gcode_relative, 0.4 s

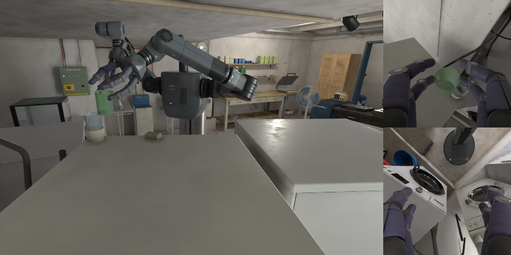R 379 -234 1538, 0 0 -100, 0 100 0, 151, tips 22 -87 176, 22 87 176, -22 87 176, -22 -87 176. L 801 46 1561, 80 -33 -50, -30 -94 14, 53, tips 22 36 176, 22 -36 176, -22 -37 176, -22 38 176. Camera 1338 590 1655, -88 -36 -31, -38 92 1

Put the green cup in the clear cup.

T2 G91 G1 X-2.3 Y-61.2 Z-1.9 A-1.5 B0.5 C-1.9 S53.2
T2 M100 (ring) 0.0 -1.3 0.0
